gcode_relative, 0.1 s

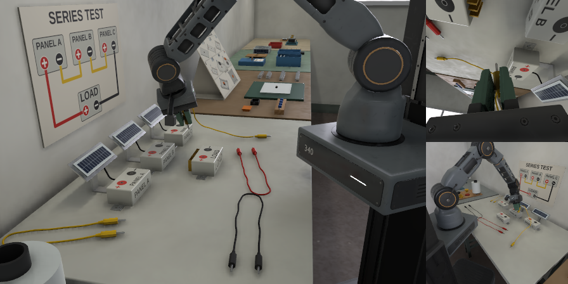R 405 -323 112, -36 -36 -86, 92 -32 -24, 12. Base. Camera 677 650 427, -32 -88 -36, -94 35 -1

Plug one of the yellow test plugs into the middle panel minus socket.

G91 G1 X21.0 Y2.9 Z-2.3 A-2.2 B-2.8 C0.4 S0.0
